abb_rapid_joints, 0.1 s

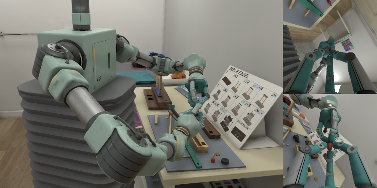R joints 67 35 -107 107 61 36 60, 458 68 205, 25 96 16, 94 -28 21, 17, tips 0 -17 146, 14 8 147, -15 8 147. L joints 48 52 -46 116 -96 66 37, 455 100 223, 12 -85 -51, 99 14 0, 0, tips 0 8 146, 8 -4 146, -7 -3 147. Torso joints 391. Base. Camera 478 -814 571, -25 91 -33, 96 27 2
T_ROB_R: MoveAbsJ [66.9,35.1,-106.6,106.9,61.0,36.1,60.2], vmax, fine, tool0;
T_ROB_R: g_MoveTo 17.5;
T_ROB_R: Set_thumb [0.0,-16.8,146.3];
T_ROB_R: Set_index [14.1,8.4,146.5];
T_ROB_R: Set_middle [-14.8,8.2,146.7];
T_ROB_L: MoveAbsJ [47.9,52.2,-45.7,116.4,-95.6,66.3,36.9], vmax, fine, tool0;
T_ROB_L: g_MoveTo 0.4;
T_ROB_L: Set_thumb [0.0,8.2,145.8];
T_ROB_L: Set_index [8.0,-4.1,146.0];
T_ROB_L: Set_middle [-6.6,-3.5,146.6];
Set_torso [391.0];
Set_base [0.0,0.0,0.0];

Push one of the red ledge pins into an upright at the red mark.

T_ROB_R: MoveAbsJ [66.9,35.1,-106.8,106.8,60.6,36.4,60.3], vmax, fine, tool0;
T_ROB_R: g_MoveTo 9.2;
T_ROB_R: Set_thumb [0.0,-12.8,146.2];
T_ROB_R: Set_index [10.1,5.4,146.5];
T_ROB_R: Set_middle [-9.8,6.3,146.7];
T_ROB_L: g_MoveTo 0.0;
T_ROB_L: Set_thumb [0.0,-1.6,140.4];
T_ROB_L: Set_index [-5.5,2.8,137.3];
T_ROB_L: Set_middle [5.6,4.3,139.1];
Set_base [-0.1,0.1,0.0];
